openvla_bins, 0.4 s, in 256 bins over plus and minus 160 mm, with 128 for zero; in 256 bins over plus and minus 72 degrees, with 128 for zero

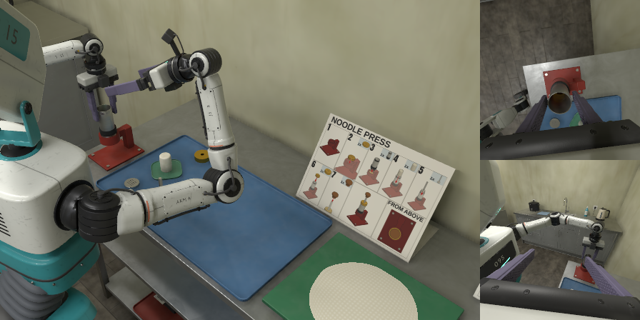R -296 -205 1266, -83 9 54, 45 -46 76, 128. L -478 -165 1700, 0 80 60, 69 -43 58, 63. Base. Camera 1880, 0 -80 -60

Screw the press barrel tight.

128 128 128 128 128 128 255 128 128 128 128 128 128 80 128 128 128
